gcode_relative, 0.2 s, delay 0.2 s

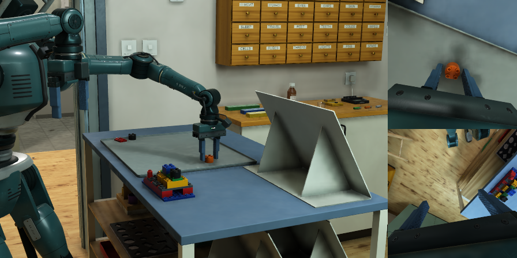R 369 -194 286, 0 0 -100, 0 100 0, 110. L 531 420 25, 0 -1 -100, -66 -75 0, 43. Base. Camera 1049 -1260 503, -32 92 -21, 95 32 0

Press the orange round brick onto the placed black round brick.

T2 G91 G1 X0.0 Y0.0 Z0.0 A0.0 B0.0 C0.0 S21.4
